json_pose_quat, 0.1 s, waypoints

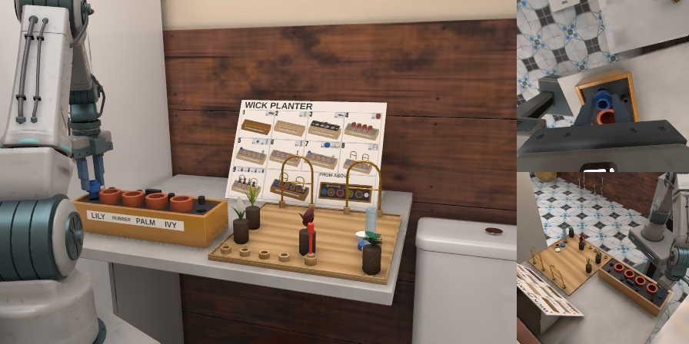R 388 422 109, 1 0 -100, 98 20 1, 33. Camera -190 -641 427, 72 65 -25, 67 -75 -2
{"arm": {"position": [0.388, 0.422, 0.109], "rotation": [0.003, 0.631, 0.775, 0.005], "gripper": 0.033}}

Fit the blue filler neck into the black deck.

{"arm": {"position": [0.388, 0.422, 0.091], "rotation": [0.001, 0.636, 0.772, 0.003], "gripper": 0.000}}
